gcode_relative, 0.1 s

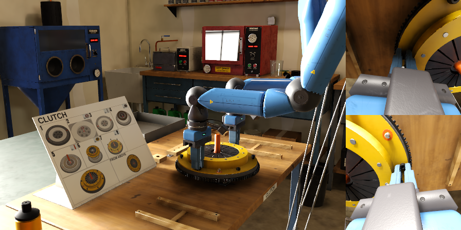R 326 -176 900, 0 -1 -100, -49 -87 0, 11. L 474 33 901, 0 0 -100, -61 -80 0, 11. Base. Camera 516 1194 1343, 3 -97 -23, -100 -3 -1

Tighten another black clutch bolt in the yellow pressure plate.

T1 G91 G1 X-0.1 Y-0.8 Z-0.1 A-0.2 B0.0 C6.0 S25.6
T2 G91 G1 X0.1 Y0.5 Z0.5 A0.0 B0.0 C6.0 S25.5
